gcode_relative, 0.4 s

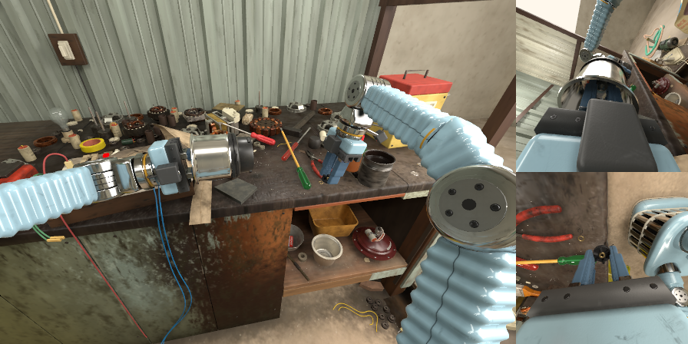R 515 -300 59, 1 20 -98, -99 -12 -3, 29. L 441 -16 192, 2 -100 9, -19 -10 -98, 20. Camera 60 -16 417, 81 -15 -57, -18 -98 0

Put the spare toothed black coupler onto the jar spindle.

T1 G91 G1 X-13.2 Y24.0 Z31.6 A13.6 B-4.5 C8.1 S20.2
T2 G91 G1 X0.0 Y0.0 Z0.0 A0.0 B0.0 C0.0 S10.8
